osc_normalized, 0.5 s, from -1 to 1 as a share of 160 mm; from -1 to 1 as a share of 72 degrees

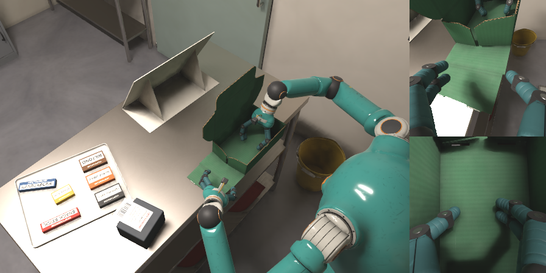R 497 0 24, 1 48 -88, 100 3 3, 56, tips 0 -37 145, 12 36 146, -12 36 146. L 460 240 50, 43 -72 -54, -90 -31 -31, 90, tips 0 54 145, 12 -53 147, -12 -53 147. Base. Camera 63 755 1158, 41 -45 -79, -74 -67 0

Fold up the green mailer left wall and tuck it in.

[0.000, 0.000, 0.000, 0.000, 0.000, 0.000, 0.00, 0.000, -0.003, 0.007, 0.000, 0.000, 0.000, 0.000, 0.000, 0.000, -0.154, 0.246, 0.028, -0.044, -0.133, 0.110, -0.42, 0.000, 0.000, 0.000, 0.000, 0.000, 0.000, 0.000, 0.000, 0.000, 0.000, 0.000, 0.000]
